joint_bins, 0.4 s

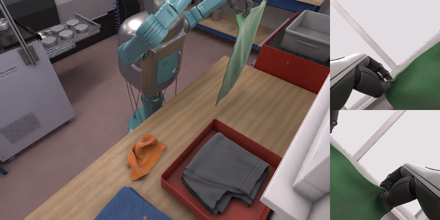R joints 144 15 -72 92 63 -90 67, 519 4 537, 58 9 -81, 80 13 59, 0, tips 15 43 123, 23 54 125, 5 54 125. L joints 149 48 -77 107 69 -90 59, 515 223 538, 60 3 -80, -80 -5 -60, 0, tips 17 -44 122, 24 -57 125, 4 -55 124. Torso joints 210. Base. Camera 815 -799 867, -44 51 -74, 76 66 0

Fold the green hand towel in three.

128 129 128 128 128 128 128 0 128 128 128 128 128 128 128 128 128 128 127 128 127 128 128 127 0 128 128 128 128 128 128 128 128 128 128 124 180 129
